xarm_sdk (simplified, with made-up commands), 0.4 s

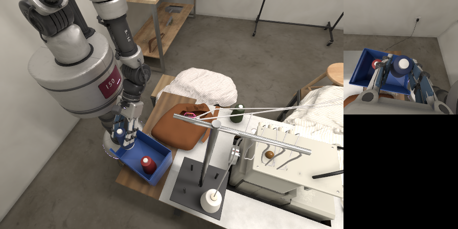R 336 -216 224, -15 -58 -80, -97 25 0, 51. Camera 667 -420 810, -26 50 -83, 93 36 -8
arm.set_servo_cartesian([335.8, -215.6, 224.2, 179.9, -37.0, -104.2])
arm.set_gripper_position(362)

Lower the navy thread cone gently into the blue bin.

arm.set_servo_cartesian([336.1, -215.5, 207.0, 179.8, -37.0, -104.1])
arm.set_gripper_position(296)
